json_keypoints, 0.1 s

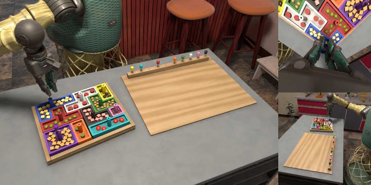R 433 -532 146, -1 0 -100, 8 -100 0, 14. Base. Camera 1127 -778 748, -49 53 -69, 73 69 2
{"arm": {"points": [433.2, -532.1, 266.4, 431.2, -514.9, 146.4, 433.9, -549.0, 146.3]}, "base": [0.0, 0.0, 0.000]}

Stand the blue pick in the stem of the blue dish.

{"arm": {"points": [432.6, -531.1, 265.8, 431.3, -518.7, 145.8, 433.3, -544.9, 145.9]}, "base": [0.1, 0.0, 0.000]}
